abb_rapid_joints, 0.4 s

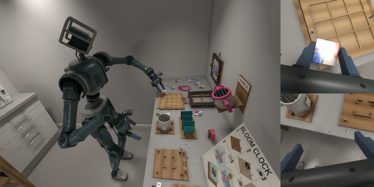R joints -2 45 14 123 -122 85 -8, 432 -342 162, 53 24 -82, 42 -91 0, 110. L joints 58 55 -77 97 -121 45 19, 551 235 77, 51 -27 -82, -47 -88 0, 49. Torso joints 487. Base. Camera 651 -876 751, -24 82 -52, 97 18 -16
T_ROB_R: MoveAbsJ [-2.2,44.5,13.7,122.8,-122.4,84.6,-7.7], vmax, fine, tool0;
T_ROB_R: g_MoveTo 110.0;
T_ROB_L: MoveAbsJ [57.7,55.4,-77.0,97.5,-121.1,45.2,19.2], vmax, fine, tool0;
T_ROB_L: g_MoveTo 49.1;
Set_torso [486.6];
Set_base [0.0,0.0,0.0];

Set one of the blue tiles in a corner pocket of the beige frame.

T_ROB_L: MoveAbsJ [62.4,42.2,-77.4,80.5,-87.4,51.4,-39.7], vmax, fine, tool0;
T_ROB_L: g_MoveTo 46.0;
